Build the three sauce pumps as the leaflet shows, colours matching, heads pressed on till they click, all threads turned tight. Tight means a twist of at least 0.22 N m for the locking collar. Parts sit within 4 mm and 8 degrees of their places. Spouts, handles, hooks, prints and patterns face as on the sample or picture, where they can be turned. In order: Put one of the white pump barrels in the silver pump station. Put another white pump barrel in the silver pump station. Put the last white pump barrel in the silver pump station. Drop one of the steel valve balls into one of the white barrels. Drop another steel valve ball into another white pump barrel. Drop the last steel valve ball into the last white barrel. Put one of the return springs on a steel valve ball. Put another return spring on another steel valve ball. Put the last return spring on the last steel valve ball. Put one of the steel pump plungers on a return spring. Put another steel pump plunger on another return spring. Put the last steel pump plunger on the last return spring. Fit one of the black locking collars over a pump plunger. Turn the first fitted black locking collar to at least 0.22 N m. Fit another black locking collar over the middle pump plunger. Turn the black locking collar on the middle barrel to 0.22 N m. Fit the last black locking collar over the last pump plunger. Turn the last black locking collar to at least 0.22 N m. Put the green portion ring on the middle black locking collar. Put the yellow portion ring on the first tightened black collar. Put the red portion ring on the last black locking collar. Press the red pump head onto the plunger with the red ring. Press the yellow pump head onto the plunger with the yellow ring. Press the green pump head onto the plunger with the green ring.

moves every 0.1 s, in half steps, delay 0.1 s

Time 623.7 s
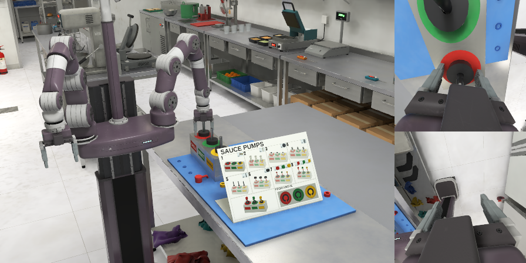C522 R374674613500600501408501462094e373581672 L505723786500600500400500501074e490600768

L500500498500500500500
L500494498
L498484500
L498470500
L498452498
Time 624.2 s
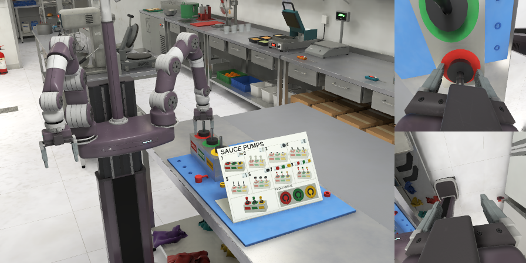C522 R374674613500600501408501462094e373581672 L505721786500600500400500502074e490599767

L498438498
L498426500
L504424496500498500500
L523432492500490500500
L543452489498482500496
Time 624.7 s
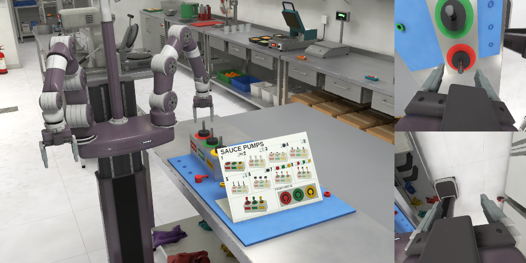C522 R374675613500600501408501462094e373581672 L506703785501600501400501500074e482588757

L564480485498474500500
L576504482498468500496
L576522482500466500500
L572536484500464500496
L568544483500464498500
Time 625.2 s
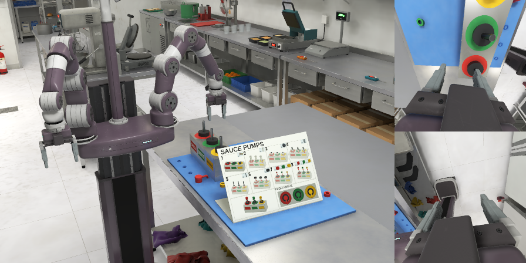C522 R374674613500600501408501462094e373581672 L524702781499600500404500473062e489589754

L566546485498466498497
L564548485498466498500
L564552487500466498500
L562554486500466498500
L562552486500464498500
